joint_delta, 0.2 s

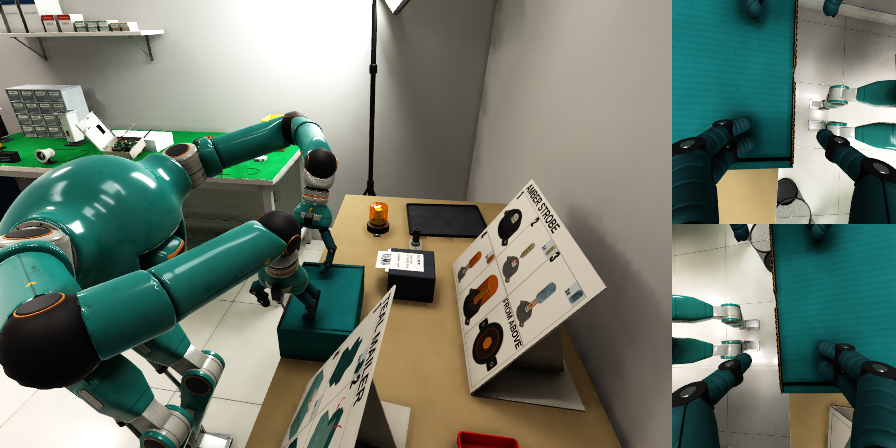R joints 118 69 -78 108 117 -73 63, 466 -84 104, -13 35 -93, 99 2 -13, 69, tips 0 -44 146, 12 43 147, -12 42 146. L joints 119 67 -79 108 -65 71 -112, 465 69 103, -11 -35 -93, -99 -3 13, 68, tips 0 44 146, 12 -42 146, -12 -39 146. Torso joints 363. Base. Camera 691 -655 615, -18 86 -48, 98 19 -2

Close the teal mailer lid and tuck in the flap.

R497498499493503498494501t500500500i500500500m500500501 L494494498493505501495501t500500500i500500500m500497502 B500500500
